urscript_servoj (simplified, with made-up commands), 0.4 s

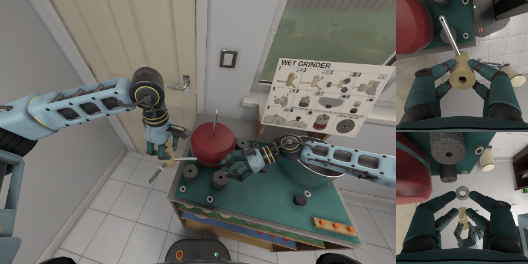R joints 86 74 -111 119 -39 41 14, 374 -112 983, -4 85 -53, -99 4 13, 22, tips 19 -18 131, 19 20 131, -19 14 130, -19 -15 130. L joints 95 40 -82 117 -81 98 -125, 388 101 1083, -1 0 -100, -92 40 1, 18, tips 19 18 130, 19 -17 130, -19 -16 130, -19 16 130. Torso joints 743. Base. Camera 134 -1 1443, 68 -1 -73, -1 -100 0
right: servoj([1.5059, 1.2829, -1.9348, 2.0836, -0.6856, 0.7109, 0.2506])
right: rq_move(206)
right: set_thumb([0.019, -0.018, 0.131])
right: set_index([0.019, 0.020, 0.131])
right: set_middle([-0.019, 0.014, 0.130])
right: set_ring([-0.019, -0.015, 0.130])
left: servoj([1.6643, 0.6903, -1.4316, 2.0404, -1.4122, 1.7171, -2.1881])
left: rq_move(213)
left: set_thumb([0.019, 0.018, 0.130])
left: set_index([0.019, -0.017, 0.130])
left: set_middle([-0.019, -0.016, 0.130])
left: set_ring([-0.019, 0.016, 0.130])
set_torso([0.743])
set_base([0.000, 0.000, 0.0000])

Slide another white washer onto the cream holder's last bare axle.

right: servoj([1.2519, 1.3302, -1.8204, 1.8329, 0.0069, 1.0358, -0.1184])
right: rq_move(240)
right: set_thumb([0.019, -0.016, 0.130])
right: set_index([0.019, 0.016, 0.130])
left: servoj([1.6792, 0.3426, -1.4809, 1.8381, -1.4405, 1.6700, -2.0490])
left: rq_move(248)
left: set_thumb([0.017, -0.007, 0.119])
left: set_index([0.025, 0.022, 0.104])
left: set_middle([-0.013, 0.022, 0.104])
left: set_ring([-0.013, -0.022, 0.104])
